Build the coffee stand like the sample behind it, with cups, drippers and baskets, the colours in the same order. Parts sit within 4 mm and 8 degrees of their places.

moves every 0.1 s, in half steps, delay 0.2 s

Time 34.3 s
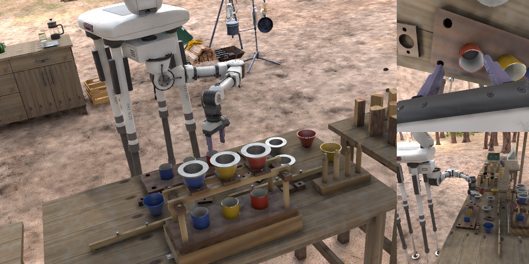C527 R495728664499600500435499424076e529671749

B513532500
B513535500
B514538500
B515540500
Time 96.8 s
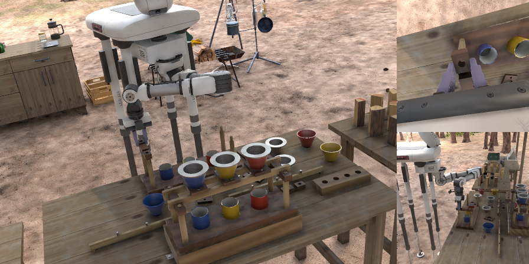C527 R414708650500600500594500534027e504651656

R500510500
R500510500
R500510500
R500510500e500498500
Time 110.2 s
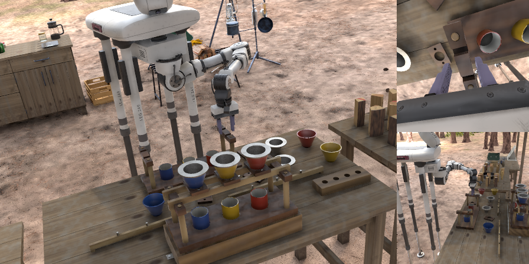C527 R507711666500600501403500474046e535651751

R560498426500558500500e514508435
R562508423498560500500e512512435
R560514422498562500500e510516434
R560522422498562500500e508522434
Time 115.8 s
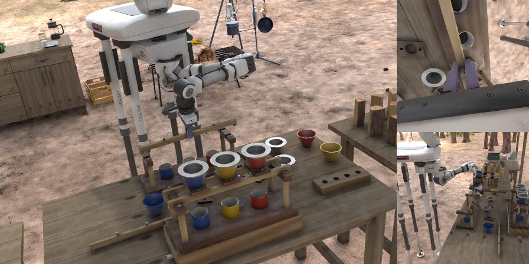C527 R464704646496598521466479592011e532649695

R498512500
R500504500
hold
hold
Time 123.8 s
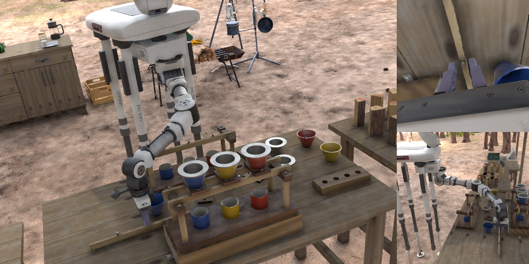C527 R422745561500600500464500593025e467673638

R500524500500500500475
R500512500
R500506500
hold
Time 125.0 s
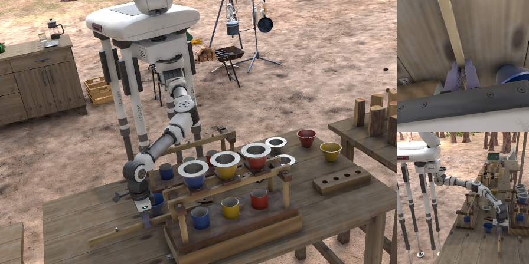C527 R422743561500600500464500593011e468672638

R500398500
R500394500e503438503
R500402500
R500416500
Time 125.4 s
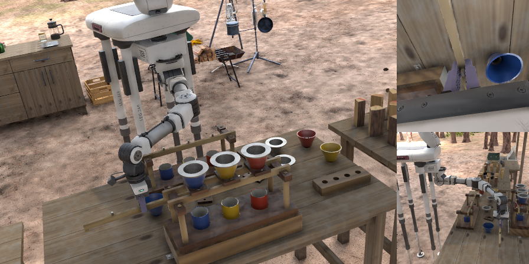C527 R422723561500600500464500593011e469662638

R500442500
R500462500
R500482500
hold
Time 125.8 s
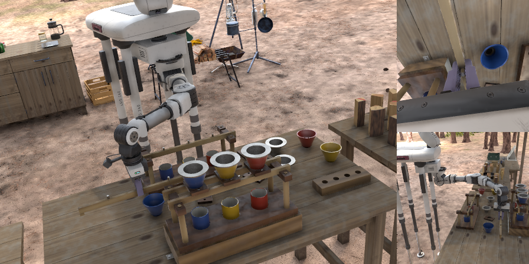C527 R422709561500600500464500593011e468655638

hold
hold
B499505500
B497513500
B495522500
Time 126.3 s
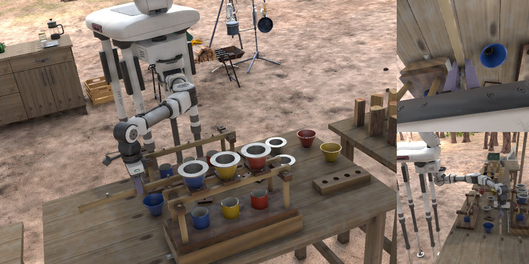C527 R422709561500600500464500593011e469655638

B493529501
B491534501
B490536501
B491536500
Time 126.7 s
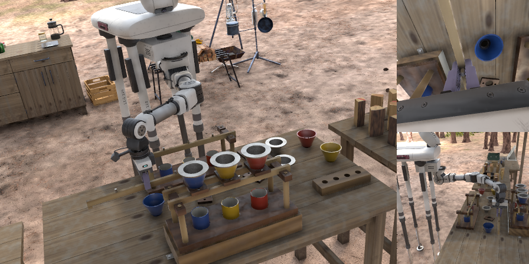C527 R431709570500600500464500593011e477655647

B492534500
B493530500
B494523501
B496515500
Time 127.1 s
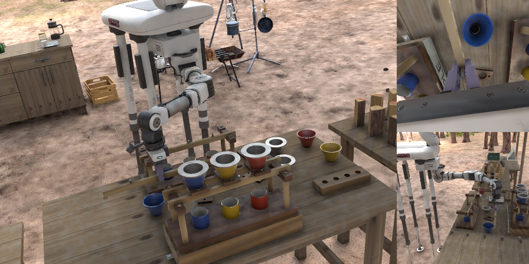C527 R442708581500600500464500593011e488655658

hold
hold
hold
hold
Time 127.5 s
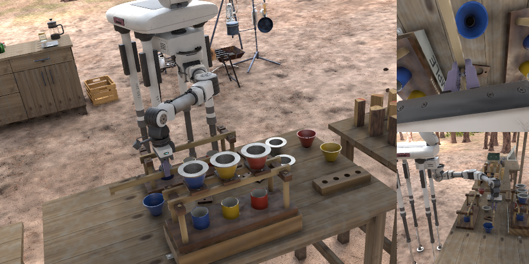C527 R444708584500600500464500593011e491655661

hold
hold
hold
R500488502
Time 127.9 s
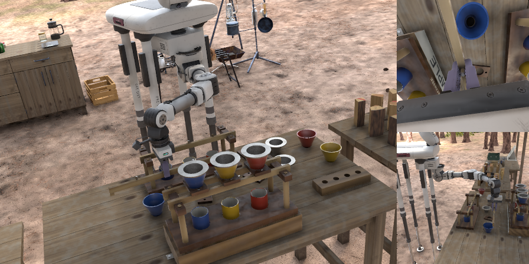C527 R444708583500600500464500593011e491655661

R502474509
R505462528502500500500
R510460550506500501500
R514462576508500502500
R516466595510502502500e578476534
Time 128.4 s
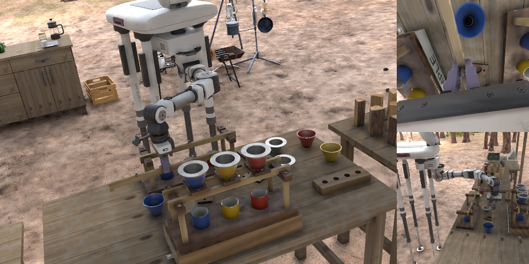C527 R445703587500600501464499593011e496652662

R519474608510502502500
R520480612512500503500
R520486612512500503500e572496541
R518490612512502503500e564494541
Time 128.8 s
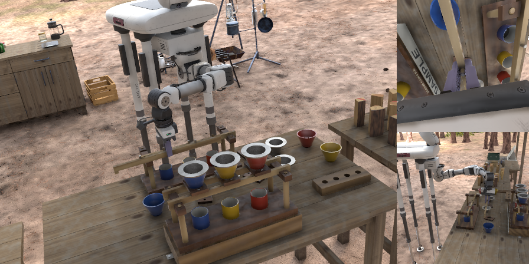C527 R449696608499600506465494593011e513648670

R519496614512502503500e563494545
R519500614512500503500
R520506612512500503500
R519512608512502501500
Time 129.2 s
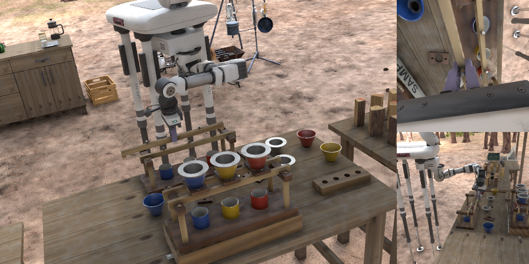C527 R453695632497599513466487593011e527647680

R517520599510502500500e546516540
R514528586510500502500e536514536
R509536562508500502500
R507540539
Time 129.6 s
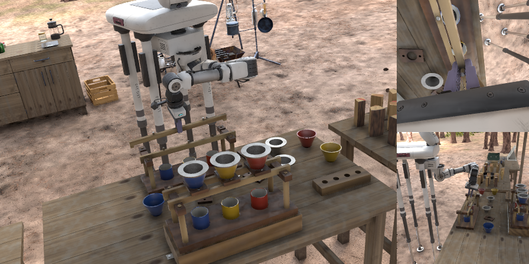C527 R457698654497598520466480592011e537650689

R503534519
R500526506
R500514500
hold
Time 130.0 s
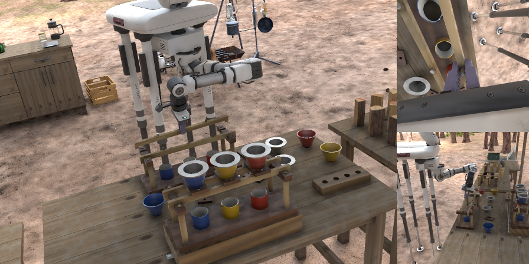C527 R458705661496597522467478592011e540654691

hold
hold
R500502500
R499506498
R499508498500502500500
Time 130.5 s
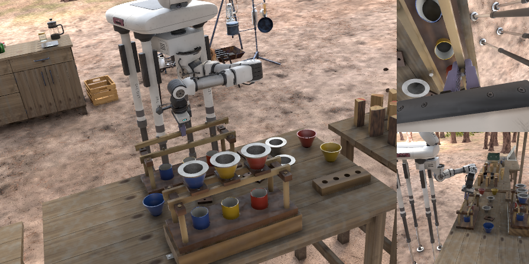C527 R458707661496597522466478592011e540655691

R500508500
R502508500
R500508500
R502508500
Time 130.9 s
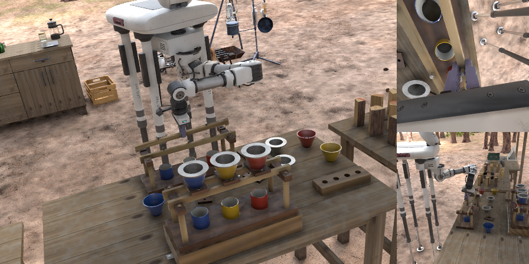C527 R458709661496597522467478592011e540656690

R505508503
R505508503500500502500
R504508501499500504500
R502510500499500506500
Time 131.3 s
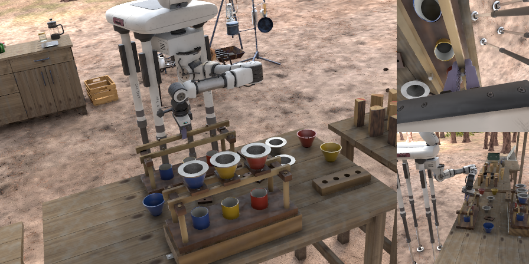C527 R459711661496597522467478592011e540657691

R500510500
R498510500
R499506498498500500500e500494500
R499504496496500499500
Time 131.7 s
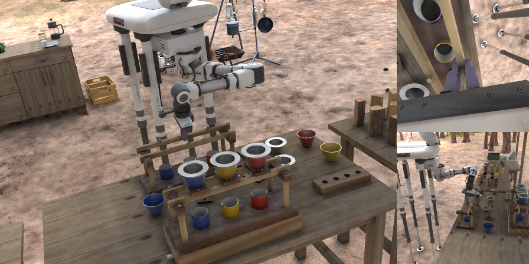C527 R459713661493597522468477592011e542660692

R500502498491500496500
R500504500489500495500
R500504500486500497500
R500504500486500497500
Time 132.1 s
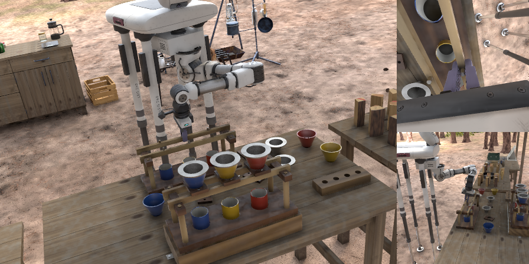C527 R459714661495599516467483593011e542658693

R500504502487500495500
R500506500487500495500
R500508500487500495500
R500506502488500497500
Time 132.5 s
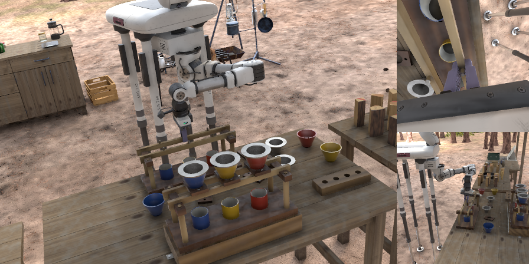C527 R459715661499600506467494594011e542656693

hold
hold
R500502500500500500517
hold
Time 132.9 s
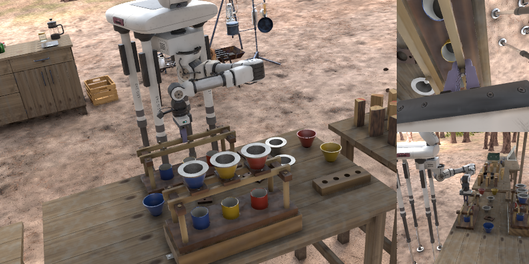C527 R459716661500600501467499594011e542656694

hold
hold
hold
hold
hold
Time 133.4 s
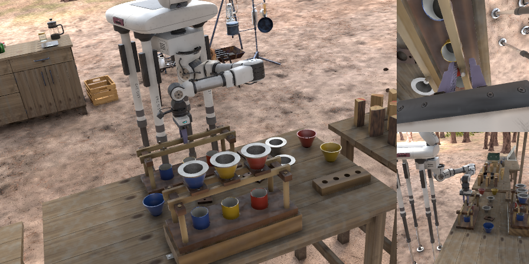C527 R459716661500600501467499594028e542656694

R500492500
R500480500
R502462500500502500500
R504448499e500466508
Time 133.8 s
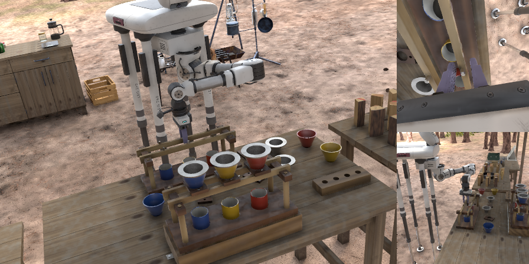C527 R459714661500600501467499594028e542655694

R518446502500510500500e509470521
R538454505500522500540
R554466507500532500540
R562476509500536500540
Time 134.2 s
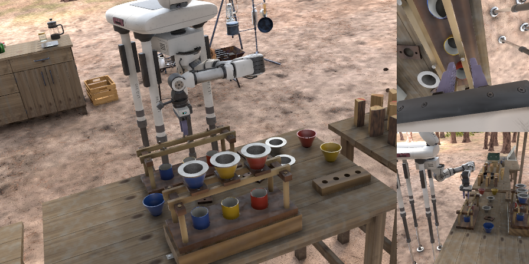C527 R463703662500600500475500597028e545650698

R565484512500538498540
R567488512500540498535
R566492514500540500500e528516561
R565494514500538500500e529504567
